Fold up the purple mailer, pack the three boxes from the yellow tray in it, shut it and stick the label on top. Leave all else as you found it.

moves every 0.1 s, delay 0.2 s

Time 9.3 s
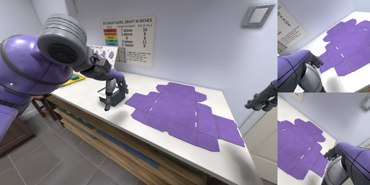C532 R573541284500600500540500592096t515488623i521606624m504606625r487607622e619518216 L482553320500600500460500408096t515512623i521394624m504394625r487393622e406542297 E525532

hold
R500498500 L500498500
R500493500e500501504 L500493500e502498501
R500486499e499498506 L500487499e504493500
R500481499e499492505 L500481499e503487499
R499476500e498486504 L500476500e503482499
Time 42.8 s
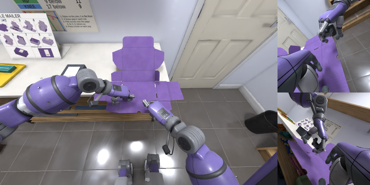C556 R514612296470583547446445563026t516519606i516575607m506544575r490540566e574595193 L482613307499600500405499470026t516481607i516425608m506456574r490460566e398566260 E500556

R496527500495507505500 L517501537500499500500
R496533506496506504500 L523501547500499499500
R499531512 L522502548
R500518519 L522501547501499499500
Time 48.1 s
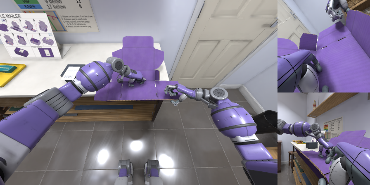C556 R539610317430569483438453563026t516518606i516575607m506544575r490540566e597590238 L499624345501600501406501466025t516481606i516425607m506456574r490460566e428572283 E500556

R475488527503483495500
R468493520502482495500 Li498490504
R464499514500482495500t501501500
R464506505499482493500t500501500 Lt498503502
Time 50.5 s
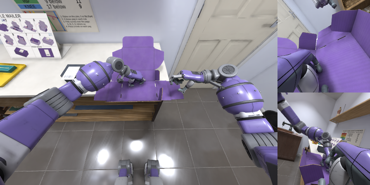C556 R557601323441581493420445524026t517518606i516575607m506544575r490540566e601582252 L498624345499600501406500466021t516479605i517429606m506456569r490460561e429572283 E500556

R548516503517496498500 Lt500501501i499498502r500499498
R530511502511497499500 Li499497502m500500499r500499500
R512505502 Lm500500502
R501501502 Lt500502502i499496502m500500503r500500503
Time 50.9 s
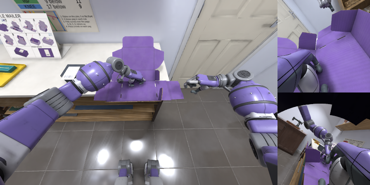C556 R572606324442582506419442509026t517518606i516575607m506544575r490540566e604579252 L498624345499600501406500467020t516478605i517430606m506456567r490459559e429572283 E500556

Lt500502501m500500503
R500505501 Lm500500502r500501502
R499524501 L500513498m500500502r500501502
R496543500 L499514498
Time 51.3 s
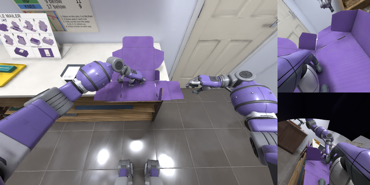C556 R573608324443582507419442509026t517518606i516575607m506544575r490540566e604579253 L498624345500600501406500467021t516479605i517429606m506456570r490459563e429572283 E500556

R491546500
R486537501 Lm500500501
R479523501 Lt500502501r500500501
R475507501e495507493
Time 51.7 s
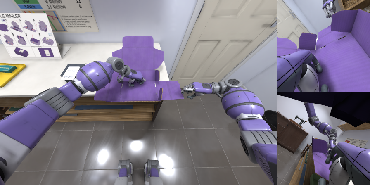C556 R569623323442581506419442509026t517518606i516575607m506544575r490540566e598583255 L498624345499600501406500467022t516479605i517429606m506456572r490460564e429572283 E500556

R477492501
R482480501
R487467500500497500500 Li499496502
R488456500500494500500
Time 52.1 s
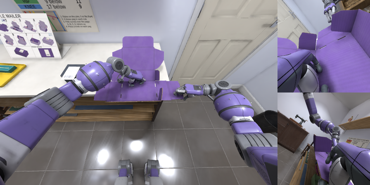C556 R559620323443582506419443508026t517518606i516575607m506544575r490540566e597585252 L499624345499600501406500467022t516479605i517429606m506456572r490460565e429572283 E500556

R484453500500493500500
R478456499499492500500t500501500
R470459499499493500500
R465464499500495501500t501501500
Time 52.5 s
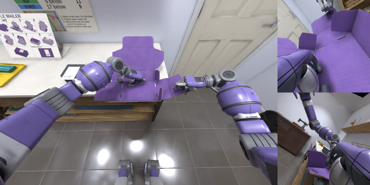C556 R553603322443582501418443501027t516518607i516575607m506544575r490540566e599583253 L498624345499600501406500467022t516479605i517429606m506456572r490460565e429572283 E500556

R460471499500498501500t500501500
R455476500
R453486501
R452492501
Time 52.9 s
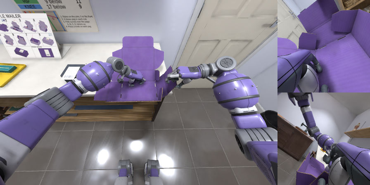C556 R537590321443582498418443497026t517518607i516575607m506544575r490540566e596583257 L499624345499600501406500467022t516479605i517429606m506456572r490460565e429572283 E500556

R454499501e483507509
R460503501e485506507
R473505501t499501499
hold
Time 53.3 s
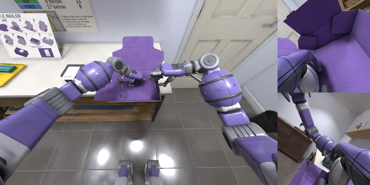C556 R518588320443582498418443497026t517518607i516575607m506544575r490540566e589586261 L499624345499600501406500467022t516479605i517429606m506456572r490460565e429572283 E500556

R515500502
R540497502
R553501502t501500500
R555507502
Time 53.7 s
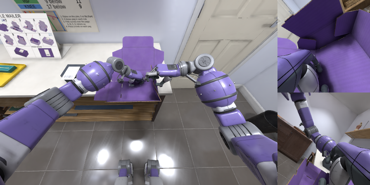C556 R522588320443582499418443498025t516519606i516575607m506544575r490540566e591585260 L499624345499600501406500467022t516479605i517429606m506456572r490460565e429572283 E500556

R554515503
R552518503t500499501
R547508503
R542493503499500498500
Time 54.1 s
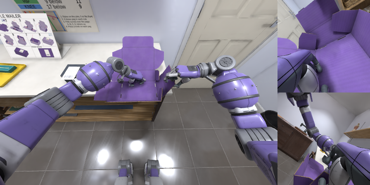C556 R544592321442582499418442497025t517519606i516575607m506544575r490540566e599582256 L499624345499600501406500467022t516479605i517429606m506456572r490460565e429572283 E500556

R533477506500502491500
R523469509499503483500
R517465513499504477500
R515469514499505475500
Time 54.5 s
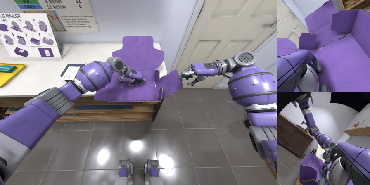C556 R560583324456590500410456500026t516518607i516575607m506544575r490540566e605574258 L499624345499600501406500467022t516479605i517429606m506456572r490460565e429572283 E500556

R509481509500504484500
R503494504500502494500
hold
hold
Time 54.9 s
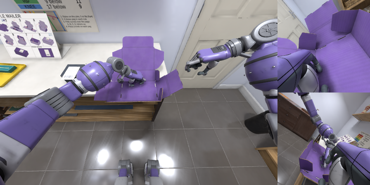C556 R564576326474597501403474504026t516518607i516575607m506544575r490540566e609565263 L499624345499600501406500467022t516479605i517429606m506456572r490460565e429572283 E500556

R500501502i500500501
Rt501498504i500503506m500500504r500500501
Rt502491513i500513515m499502521r500498513
Rt502481516i502524516m498523541r499507537
Rt499474511i504525509m498555544r497544553
Rt498479504i505515502m499553528r498562542
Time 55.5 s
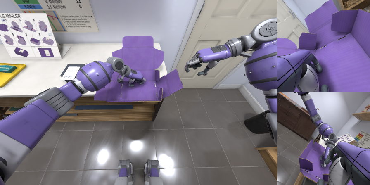C556 R564576326474597502403474504044t518509619i516590622m505547597r490538582e609565263 L499624345499600501406500467022t516479605i517429606m506456572r490460565e429572283 E500556

Rt499489500i503506499m500539509r499553518
Rt498495499m500518500r500530500
Rr500513497
Rt499499500m500503500
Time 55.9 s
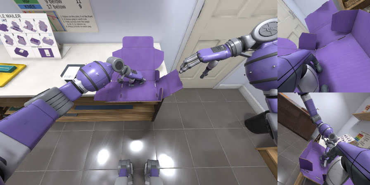C556 R564576326474597502403474504096t517489623i521605624m504601626r488598624e609565263 L499624345499600501406500467022t516479605i517429606m506456572r490460565e429572283 E500556

hold
hold
hold
R483511503496511496500t500502501i500496502m500499500r500497500 L499514498
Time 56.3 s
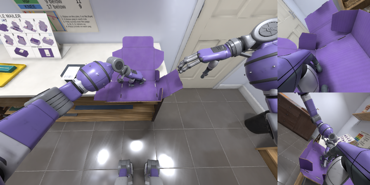C556 R564576326474597502403474504096t515488623i521606624m504606625r488607621e609565263 L499624345499600501406500467022t516479605i517429606m506456572r490460565e429572283 E500556

R466522504493522493500t500501500i500495502m500499500r500495500
R457528504491528491500t500509502i500491502m500497500
R457526504491529491500t500503501i500498500m500498500
R456524501488528491500m500496500
